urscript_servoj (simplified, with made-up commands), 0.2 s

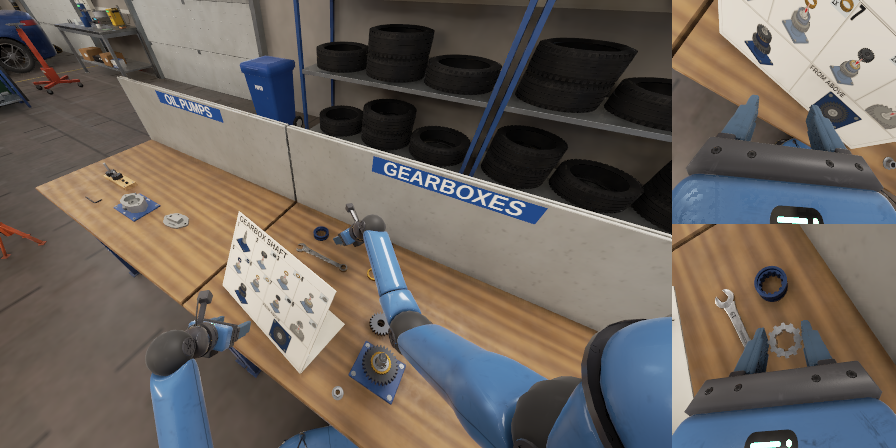R joints -1 30 70 19 -66 149, 734 -139 82, 55 31 -78, 49 -87 0, 47. L joints 11 -15 137 17 -91 154, 430 219 128, 54 -19 -82, -33 -94 0, 68. Torso joints 691. Base. Camera 111 -13 799, 69 -11 -71, -16 -99 0
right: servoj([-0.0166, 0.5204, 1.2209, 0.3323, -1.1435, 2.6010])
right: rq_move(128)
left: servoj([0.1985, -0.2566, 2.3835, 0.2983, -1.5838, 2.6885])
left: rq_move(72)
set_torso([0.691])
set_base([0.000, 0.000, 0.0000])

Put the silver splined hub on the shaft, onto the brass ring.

right: servoj([-0.0158, 0.4482, 1.4643, 0.3162, -1.3086, 2.6556])
right: rq_move(155)
set_base([0.000, 0.000, -0.0001])
